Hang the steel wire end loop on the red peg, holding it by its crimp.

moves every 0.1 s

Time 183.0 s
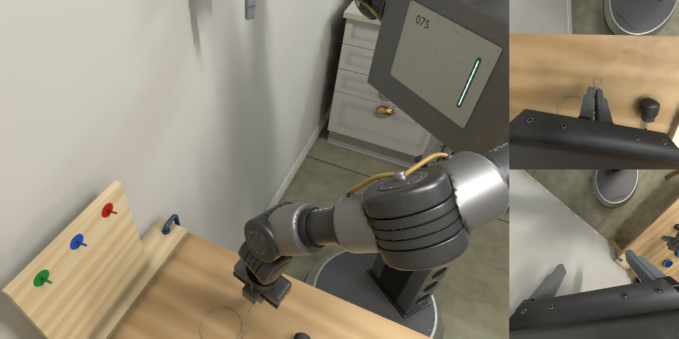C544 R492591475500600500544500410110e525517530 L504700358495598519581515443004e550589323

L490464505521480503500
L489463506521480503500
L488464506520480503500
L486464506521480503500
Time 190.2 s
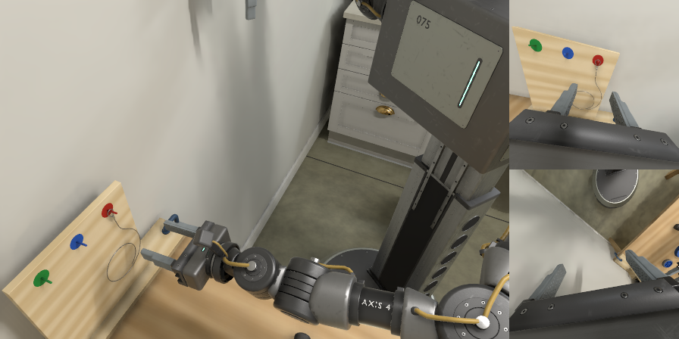C544 R492591475500600500544500410110e525517530 L455651361412517543544500590060e573624307

L500500500
hold
hold
hold
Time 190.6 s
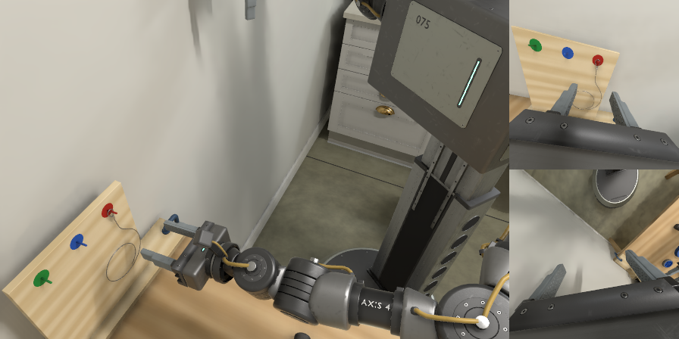C544 R492591475500600500544500410110e525517530 L455651361412517544544500590060e573624307

hold
hold
hold
hold
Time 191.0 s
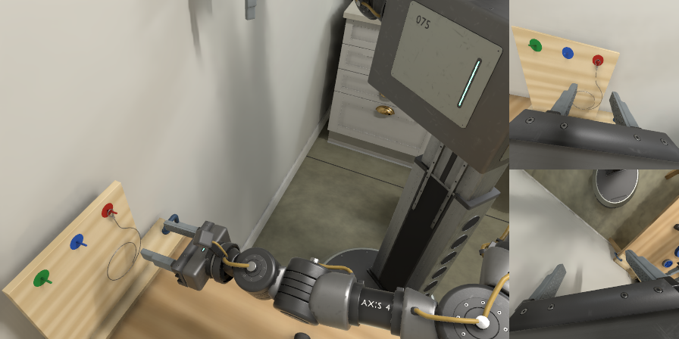C544 R492591475500600500544500410110e525517530 L455651361412517544544500590060e573624307

hold
hold
hold
hold
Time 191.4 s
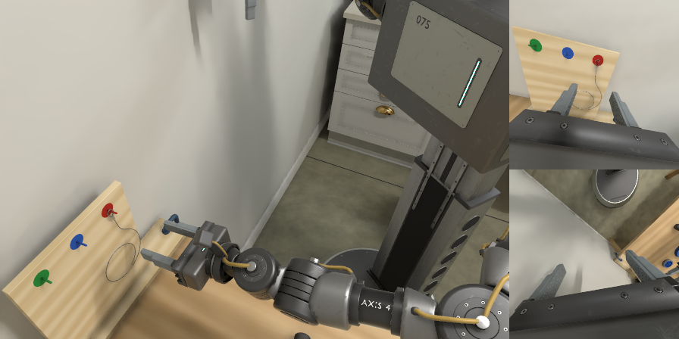C544 R492591475500600500544500410110e525517530 L455651361412517544544500590060e573624307

hold
hold
hold
hold
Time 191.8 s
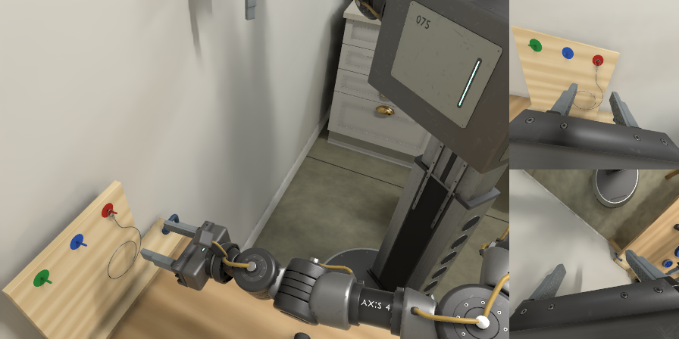C544 R492591475500600500544500410110e525517530 L455651361412517544544500590060e573624307

done
